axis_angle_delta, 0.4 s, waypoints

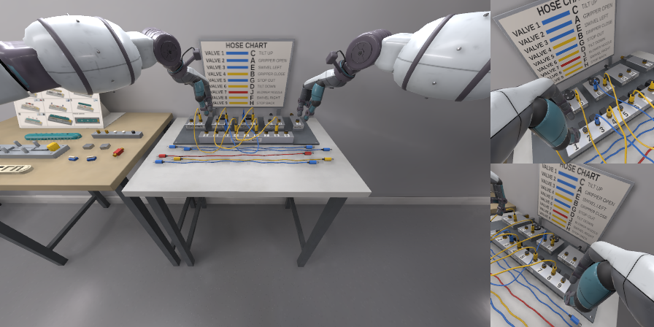R 865 -228 1012, -7 22 -97, 97 23 -2, 9, tips 21 37 154, 23 79 155, 9 55 93. L 916 154 1009, -9 -22 -97, -99 14 6, 9, tips 21 -37 153, 23 -79 155, 9 -54 93. Base. Head 0 40. Camera 254 0 1272, 77 0 -64, 0 -100 0

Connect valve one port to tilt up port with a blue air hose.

right position: -6.4 -2.2 -1.8; rotation: -0.95 -0.18 -0.26 26.2; gripper: 0.9; thumb: 0.0 0.0 0.0; index: 0.0 0.0 0.0; middle: 0.0 0.0 0.0
left position: -9.0 10.6 -2.1; rotation: 0.97 -0.18 0.14 25.7; gripper: 0.9; thumb: 0.0 0.0 0.0; index: 0.0 0.0 0.0; middle: 0.0 0.0 0.0
base: 0.0 0.0 0.0
